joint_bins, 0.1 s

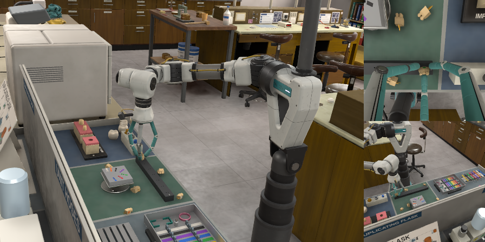R joints 80 40 -71 92 -101 100 -17, 554 -144 38, 0 0 -100, -40 -92 0, 25, tips 0 -19 200, 16 9 200, -16 9 199. Torso joints 313. Base. Camera 925 1221 784, -33 -86 -39, -94 33 8

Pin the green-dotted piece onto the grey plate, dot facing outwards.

128 128 128 128 128 128 128 34 128 131 128 126 127 128 130 127 128 128 128 128 128
